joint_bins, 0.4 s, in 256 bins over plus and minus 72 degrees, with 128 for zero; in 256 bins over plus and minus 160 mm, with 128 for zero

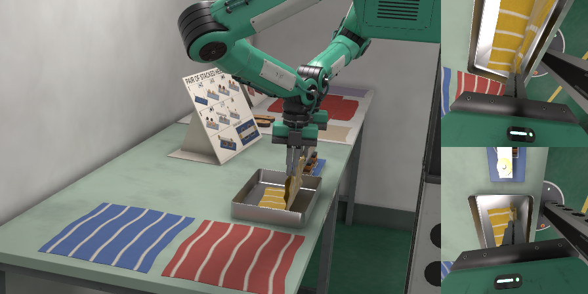R joints 19 48 -81 124 -154 81 160, 251 -183 125, 0 -1 -100, -99 -15 0, 3. L joints 62 11 -126 113 -135 68 -140, 256 8 126, -1 -1 -100, -99 -16 1, 2. Torso joints 922. Base. Camera 57 1608 614, 23 -94 -26, -97 -25 6

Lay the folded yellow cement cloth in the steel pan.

126 127 127 126 125 126 129 0 125 127 126 127 125 128 130 0 128 128 128 128
